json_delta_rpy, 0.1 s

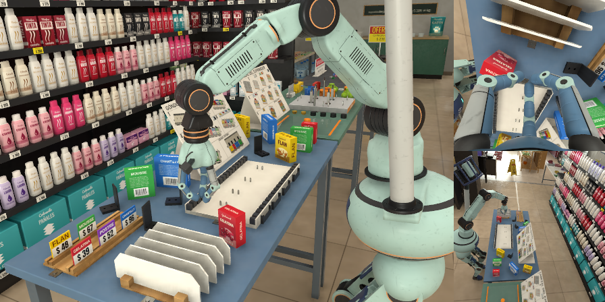R 338 431 132, 0 -1 -100, 99 -17 1, 11, tips 0 -19 144, 9 5 143, -10 5 143. Base. Camera -177 1111 565, 50 -79 -35, -85 -53 -3

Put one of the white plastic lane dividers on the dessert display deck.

{"arm": {"position": {"x": -2.5, "y": 20.5, "z": -7.4}, "rotation": {"roll": -0.1, "pitch": 0.0, "yaw": -4.2}, "grip": 0.10, "thumb": {"thumb_x": 0.0, "thumb_y": 3.1, "thumb_z": -3.0}, "index": {"index_x": -8.2, "index_y": -5.2, "index_z": -3.1}, "middle": {"middle_x": 9.2, "middle_y": -5.2, "middle_z": -4.1}}}
